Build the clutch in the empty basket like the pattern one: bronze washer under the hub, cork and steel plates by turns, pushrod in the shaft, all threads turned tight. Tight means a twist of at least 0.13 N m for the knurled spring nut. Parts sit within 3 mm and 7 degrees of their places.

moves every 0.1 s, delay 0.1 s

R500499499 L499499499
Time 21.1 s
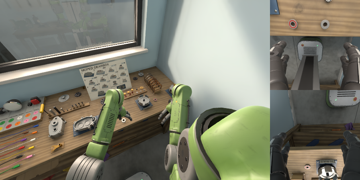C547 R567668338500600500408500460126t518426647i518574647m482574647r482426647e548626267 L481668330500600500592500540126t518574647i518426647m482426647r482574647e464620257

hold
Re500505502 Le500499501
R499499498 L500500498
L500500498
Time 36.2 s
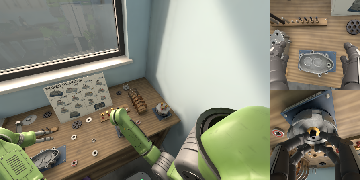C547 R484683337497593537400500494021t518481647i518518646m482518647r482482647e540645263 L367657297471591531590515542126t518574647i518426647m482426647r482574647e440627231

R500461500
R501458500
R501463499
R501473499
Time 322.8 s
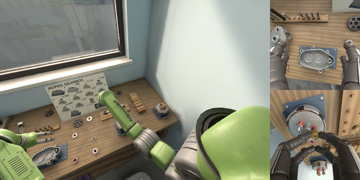C547 R486675343531595505487499599014t518485647i518515646m482506644r482493644e520629285 L368660297471591531590515542126t518574647i518426647m482426647r482574647e442627230

R502500497500521501500t500509496i500490496m500498499r500502499
R503499498500508500500i500491497
Rm500499499r500501499
Rm500498499r500502499
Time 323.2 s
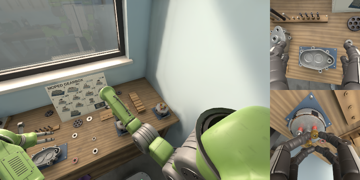C547 R486675342530595494522499598014t518485647i518515646m482507644r482493644e518625288 L368660297471591531590515542126t518574647i518426647m482426647r482574647e441627230

Rt500507497i500492497
R501500500500497500500t500502499i500497499m500499500r500501500
R501499500500492500500t500499500i500501500m500501500r500499500
R502498501500481501500t500499500
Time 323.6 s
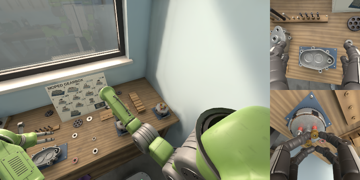C547 R486675342531595496517499599016t518483647i518516647m482507644r482493644e518625288 L368660297471591531590515542126t518574647i518426647m482426647r482574647e441627230

R502496502500469501500t500498500i500502500m500502500r500498500
R501495503500461500500t500498500i500502500m500503500r500497500
R500496503500458500500t500496500i500504500m500507501r500493501
R499499503500457500500t500498500i500503500m500509502r500491502
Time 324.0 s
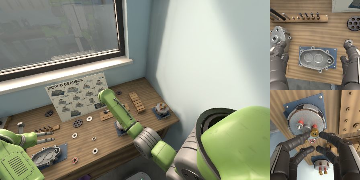C547 R486674343529595509473499596020t518481647i518518647m482510644r482490644e520628284 L367660297471591531590515542126t518574647i518426647m482426647r482574647e441627230

R499503503500459500500m500508502r500492502
R499504502500465500500m500506502r500494502
R499503501500474500500
R500502500500486500500t501499500m500502501r500498501
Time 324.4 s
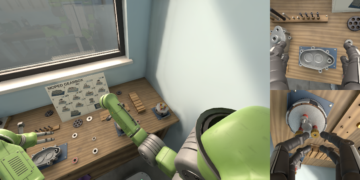C547 R485675345520595523426499568023t518481647i518520647m482519646r482481646e525632278 L367660297471591531590515542126t518574647i518426647m482426647r482574647e441627230

R501501500500495500500
Rm500501500r500499500
hold
Rt500502500i500497500m500497500r500503500
R501500499501501500500t500504500i500495500m500495500r500505500
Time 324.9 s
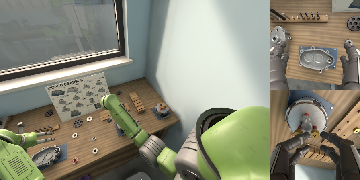C547 R485675346518595524421500561023t519481646i518520647m482520647r482480647e526633277 L367660297471591531590515542126t518574647i518426647m482426647r482574647e441627230

R502499499501504500500t500504500i500495500
R502499499500512500500t500504500i500495500m500495500r500505500
R502499498500522500500t500505498i500490497m500491497r500509497
R503499497500533500500t500513494i500479490m500481491r500519491
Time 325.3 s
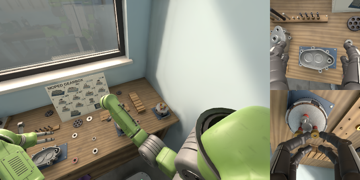C547 R485675345521595522429500570016t519484647i518516647m482514647r482486647e525633278 L367660297471591531590515542126t518574647i518426647m482426647r482574647e441627230

R503499496500540500500t500518491i500473486m500476487r500524487
R503499496500543500500t500515493i500476488m500486492r500514492
R502498495500542500500t500516493i500477490m500487494r500513494
R502498496500536500500i500478490
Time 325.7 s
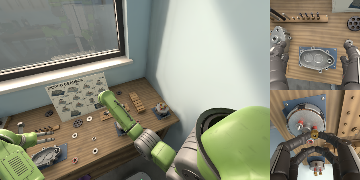C547 R486675343531595507479500598013t518485646i518514646m482505642r482495642e521630283 L368660297471591531590515542126t518574647i518426647m482426647r482574647e441627230

R501499497500527501500m500488495r500512495
R501499498500515501500t501515494i500479491
Ri500481492m500489495r500511495
R501498499500501500500t501514494i499482492m500490495r500510495
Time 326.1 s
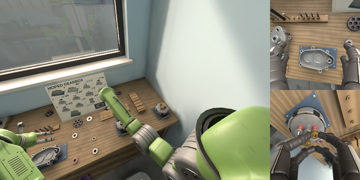C547 R486675342531595497511500599013t517485646i518514646m482506643r482494643e518627287 L367660297471591531590515542126t518574647i518426647m482426647r482574647e441627230

Rt501513494i499484493m500492496r500508496
R501499499t501512495i499485494m500493497r500507497
Rt501509497i499489496m500495498r500505498
Rt500503499i500496499m500498499r500502499
R501498499t500499500i500501500m500500499r500500499
